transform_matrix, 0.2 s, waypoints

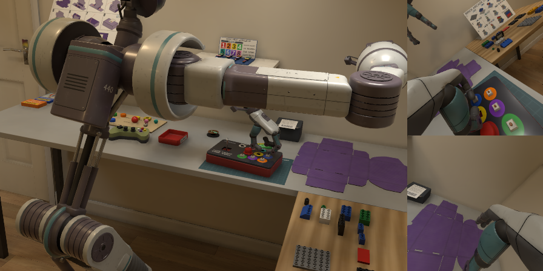R 714 -635 282, 0 1 -100, 99 -16 0, 119, tips 21 -14 152, 30 130 154, 6 130 155. L 628 -278 59, 1 0 -100, -1 100 0, 9, tips 24 -37 133, 26 -79 135, 9 -55 93. Base. Camera -881 -785 729, 83 43 -36, 48 -88 5
right matrix: 0.162 0.987 -0.001 0.714 0.987 -0.162 0.005 -0.635 0.005 -0.002 -1.000 0.282; gripper: 0.119; thumb: 0.021 -0.014 0.152; index: 0.030 0.130 0.154; middle: 0.006 0.130 0.155
left matrix: -1.000 -0.014 0.006 0.628 -0.014 1.000 0.005 -0.278 -0.006 0.005 -1.000 0.059; gripper: 0.009; thumb: 0.024 -0.037 0.133; index: 0.026 -0.079 0.135; middle: 0.009 -0.055 0.093
base: 0.000 0.000 0.000

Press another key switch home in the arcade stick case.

left matrix: -1.000 -0.014 0.007 0.628 -0.014 1.000 0.005 -0.278 -0.007 0.005 -1.000 0.043; gripper: 0.010; thumb: 0.025 -0.037 0.133; index: 0.026 -0.079 0.136; middle: 0.009 -0.055 0.092
